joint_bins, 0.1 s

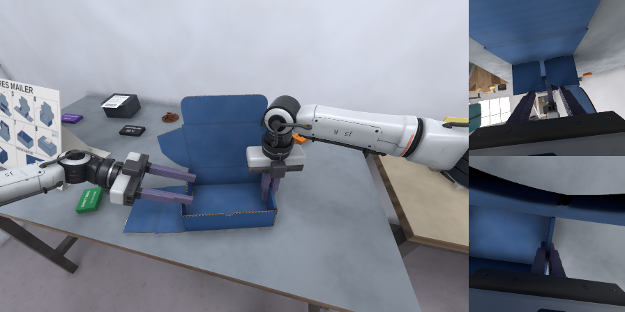R joints 85 25 -92 87 -94 86 -121, 492 -96 836, 0 0 -100, 6 -100 0, 8. L joints 72 58 -95 88 -21 51 -100, 480 118 883, 5 -93 -36, 100 5 1, 61. Torso joints 316. Base. Head 0 42. Camera 150 0 1292, 75 0 -67, 0 -100 0

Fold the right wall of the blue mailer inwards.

129 128 129 129 129 129 128 0 134 132 125 141 126 118 137 122 128 128 128 128 128 128
